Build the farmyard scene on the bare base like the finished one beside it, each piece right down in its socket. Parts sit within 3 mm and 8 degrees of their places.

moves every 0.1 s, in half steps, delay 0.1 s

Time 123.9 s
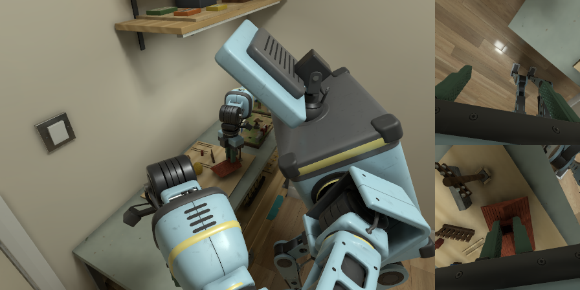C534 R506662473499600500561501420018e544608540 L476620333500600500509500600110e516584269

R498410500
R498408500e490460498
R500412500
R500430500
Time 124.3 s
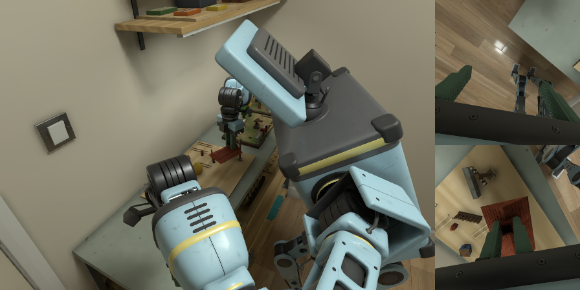C534 R506643473499600500561501421018e542601540 L476620333500600500509500600110e516583269

R500452500
R500476500
hold
hold
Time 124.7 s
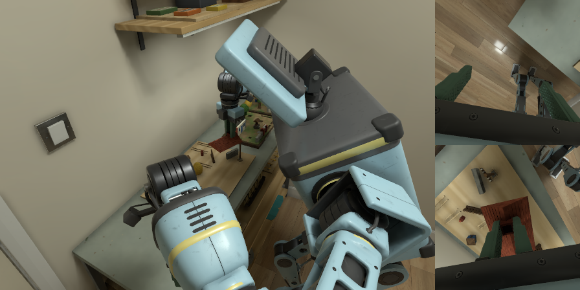C534 R506632473500600501561501421018e540597539 L476620333500600500509500600110e516583269

hold
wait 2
B498495500
B494488500
B490480500
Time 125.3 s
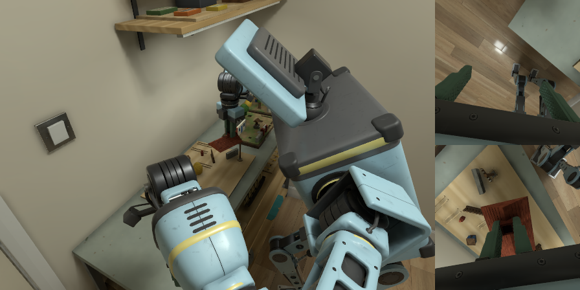C534 R506632473500600501561501421018e541597539 L476620333500600500509500600110e516583270

R503500505 B487474500
B485471500
B485471500
B487475500
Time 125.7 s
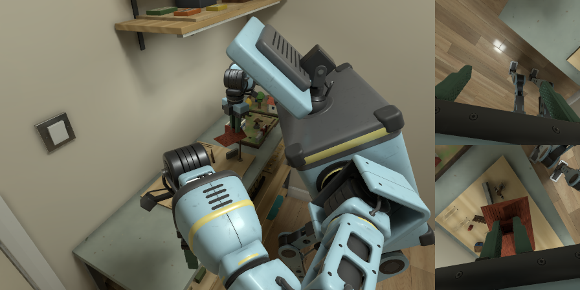C534 R513632483500600501561501421018e547597549 L482620343500600500509500600110e522583280

B491481500
B495490500
hold
hold
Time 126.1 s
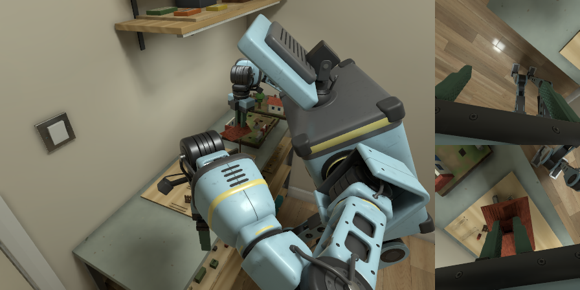C534 R518632492499600500561500421018e552597557 L488620352500600500509500600110e528583288

hold
hold
hold
hold
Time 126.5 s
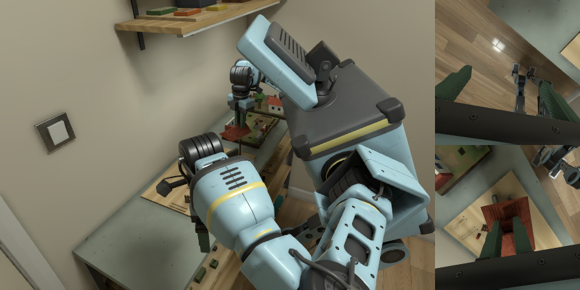C534 R518632491500600501561501421018e552597557 L487620351500600500509500600110e527583288

hold
R499502506500508500500
R499504512500518500500
R499506518500528500500
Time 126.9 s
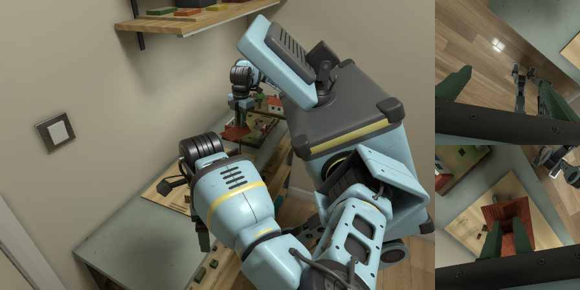C534 R518632492500600501559501419018e552597557 L488620351500600500509500600110e528583288

R498506522500534500500
R498506524500538500500
R498508524500538500500
R498508524500538500500
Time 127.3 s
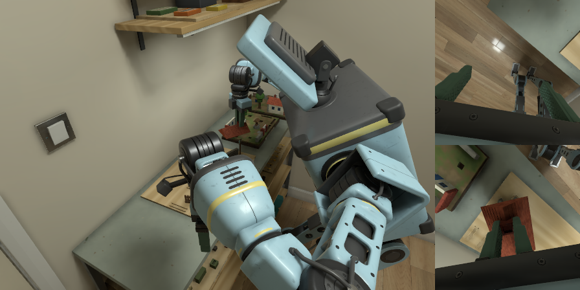C534 R518634496500600500538500407018e557598559 L488620351500600500509500600110e528583288

R498508524500538500500
R497508526502538500500
R497508526502538500500
R498508524500538500500
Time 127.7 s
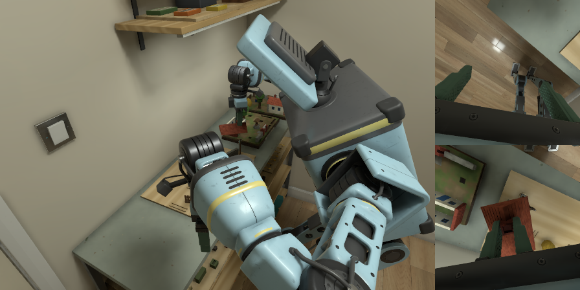C534 R517636502500600501509501400018e562599561 L488620351500600500509500600110e528583288

R498508524500538500500
R498508524500538500500
R498508524500538500500
R498508524500538500500
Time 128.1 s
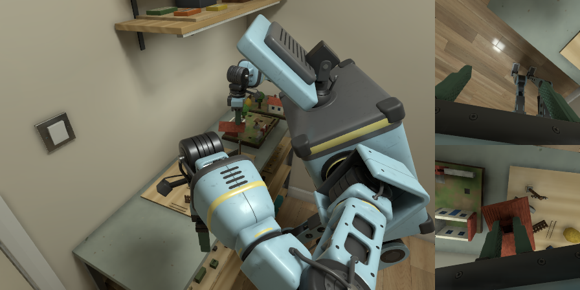C534 R517637507500600501480501402018e567600562 L488620351500600500509500600110e528583288

R497508526500538500500
R497508526500538500500
R496508524502538500500
R496508524502538500500
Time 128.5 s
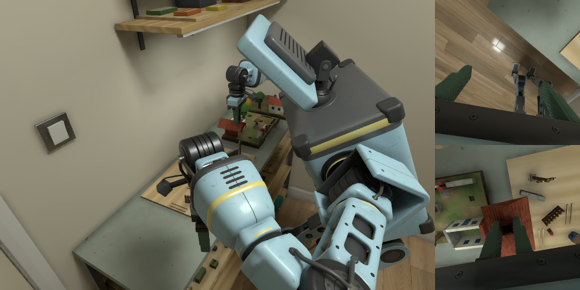C534 R516639513501600500453500412018e571600563 L488620351500600500509500600110e528583288

R498508524500538500500
R498508524500538502500
R498508524500538500500
R497508526500538500500
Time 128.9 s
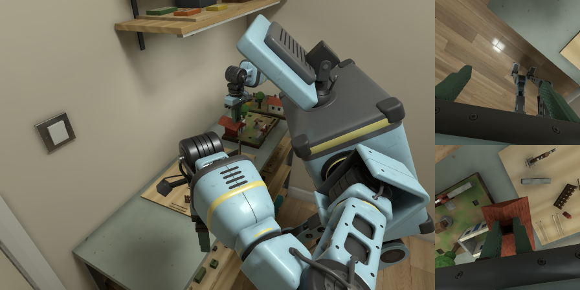C534 R515641518500600500430500429018e575601564 L488620351500600500509500600110e528583288

R498508524500538500500
R498508524500538500500
R498508524500538500500
R498508524502538500500
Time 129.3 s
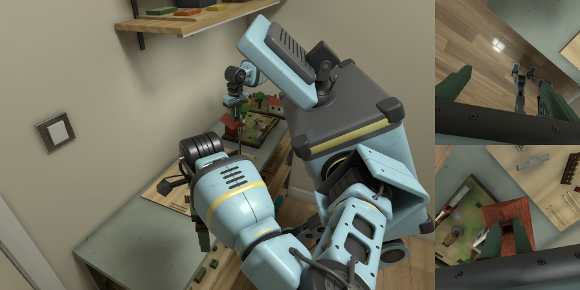C534 R515643523501600500412501452018e578601564 L488620351500600500509500600110e528583288

R498506524502538500500
R498506524500536500500
R498508524500536500500
R497508526500538500500
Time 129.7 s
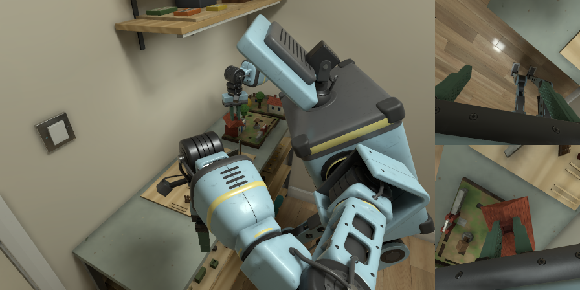C534 R514645529501600500402501479018e581601564 L488620351500600500509500600110e528583288

R498508524500538500500
R498508524500538500500
R498508524502538500500
R496508524502538500500
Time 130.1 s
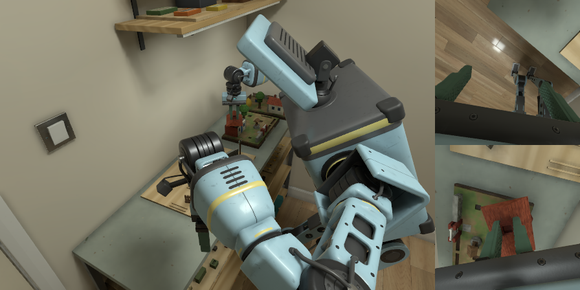C534 R514646534501600500400501508018e584601564 L488620351500600500509500600110e528583288

R496508524500538500500
R498508524500538500500
R498508524500534500500
R499506518500528500500
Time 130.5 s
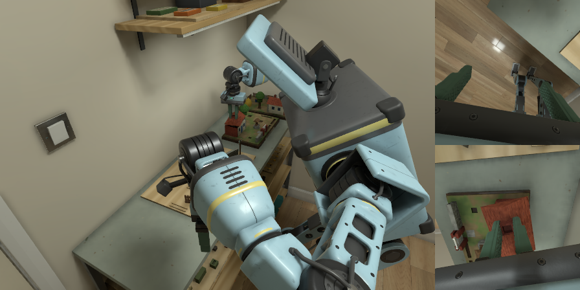C534 R513648539501600500407501537018e585601564 L488620351500600500509500600110e528583288

R499504512500520500500
R499502506
R500500502500502500500
hold
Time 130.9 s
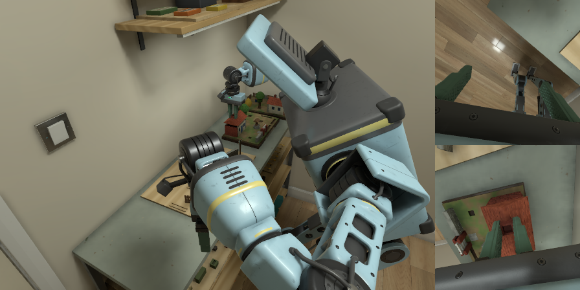C534 R513649542501600499414501550018e586601564 L488620351500600500509500600110e528583288

hold
R500502500502500500500
R500506500
R500508498
R500510498
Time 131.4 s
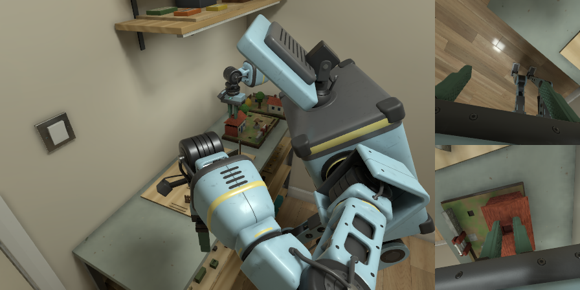C534 R513650542500600500414500551018e586601564 L488620351500600500509500600110e528583288

R500514500
R500516500
R500510500
hold
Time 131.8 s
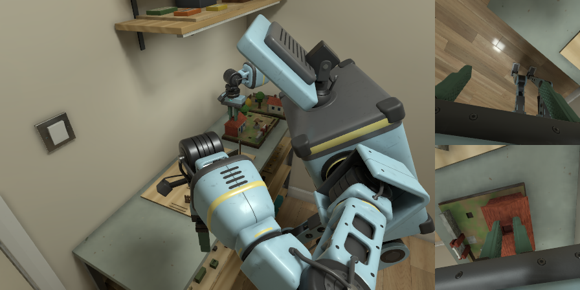C534 R513653542500600500414500551018e586601564 L488620351500600500509500600110e528583288

hold
R500502502500500500510
R500502500500500500509
R500500500
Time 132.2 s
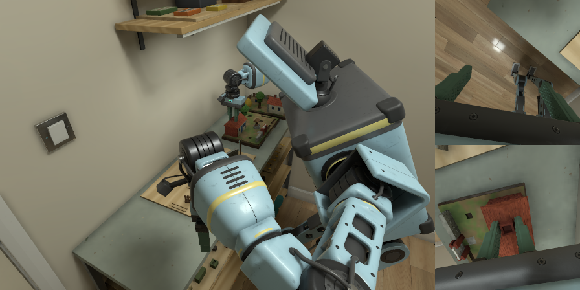C534 R513653542500600500414500551028e586601564 L488620351500600500509500600110e528583288

hold
R500496500
R500492500
R500480500
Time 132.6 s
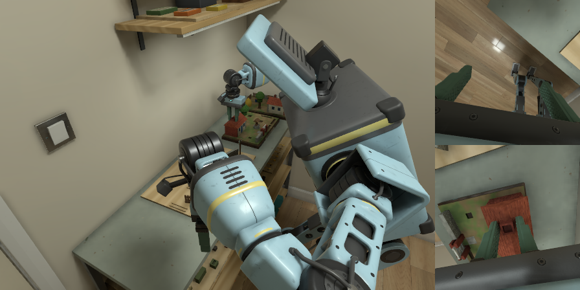C534 R513653542500600500414500551027e586601564 L488620351500600500509500600110e528583288

R500466500
R486460484500494500500
R460466457500486500500
R440488437500480500500
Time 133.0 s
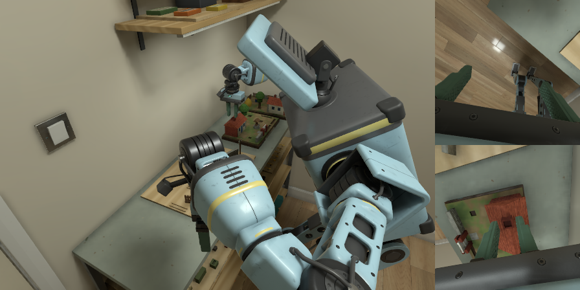C534 R511646540500600500412500548027e584601564 L488620351500600500509500600110e528583288

R431520431500478500500
R432542429500478500500
R432548427500476500500
R432548429500476500497e409522468
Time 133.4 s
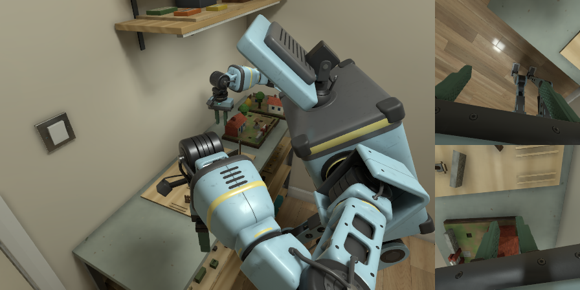C534 R496650525500600500406500533027e565605562 L488620351500600500509500600110e528583288

R432550429500476500500e416518466
R433548431500478502500e421522461
R435546432500478502500
R447538443500480502500
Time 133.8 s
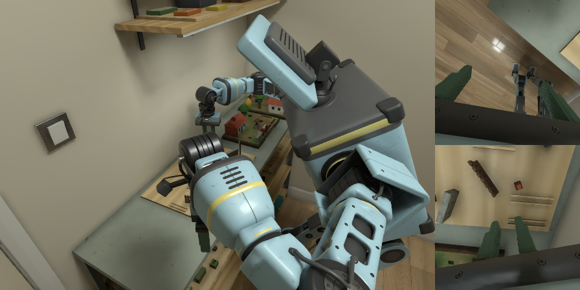C534 R481661509501600500401501516024e546611554 L488620351500600500509500600110e527583288

R461532459500486502500
R477520476500492500500
R490508489
hold
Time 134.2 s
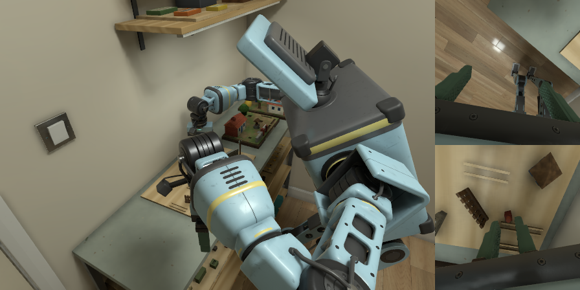C534 R474667501501600500400501506024e536615547 L488620351500600500509500600110e528583288

R501500502
hold
R500508500
R499518498500502500500
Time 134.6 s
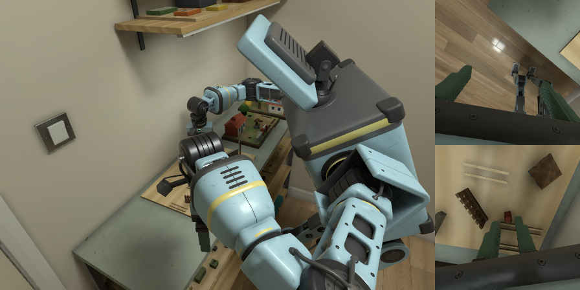C534 R474667501500600500400500506024e536615546 L488620351500600500509500600110e528583288

R499526498500504500500
R500524500
R502520500500502502500
R500516500
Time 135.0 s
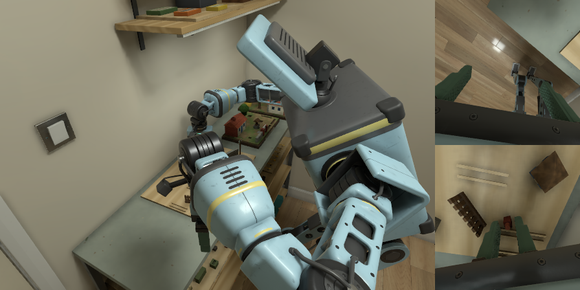C534 R474672501500600500400500508024e536617546 L488620351500600500509500600110e528583288

R500510500
hold
hold
R500500500500500500476
hold
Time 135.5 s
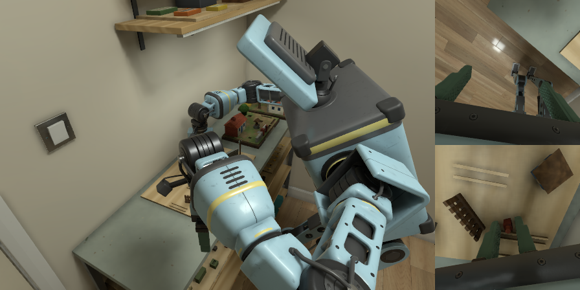C534 R474674501500600500400500509024e536618546 L488620351500600500509500600110e528583288

hold
hold
hold
hold
R501480502
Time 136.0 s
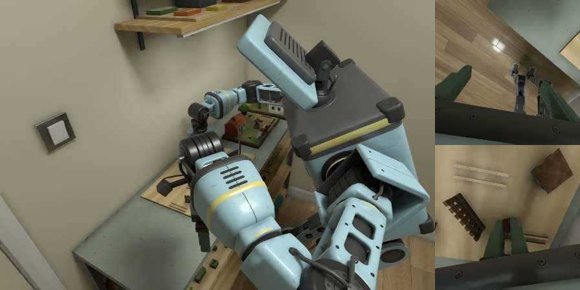C534 R474674501500600500400500509011e536618546 L488620351500600500509500600110e528583288

R508460508500502500500
R524448527500508500500
R544448546500514500500
R555448558500518500500
